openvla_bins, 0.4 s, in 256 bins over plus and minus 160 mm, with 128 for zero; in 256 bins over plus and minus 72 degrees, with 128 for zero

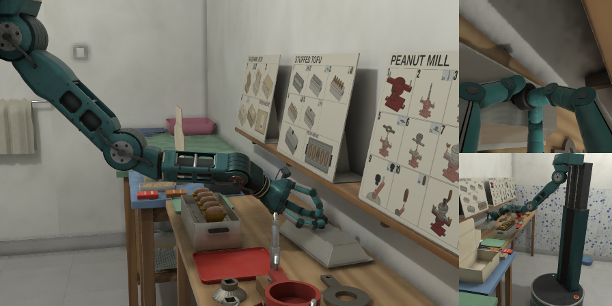R 225 152 1217, 91 40 -10, 2 -29 -96, 15, tips 0 -22 153, -1 0 141, -21 12 153. Base. Camera 1259, 0 -98 -19

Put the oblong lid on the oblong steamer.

100 110 125 128 128 128 0 128 123 132 135 132 134 123 131 133 128 128 128
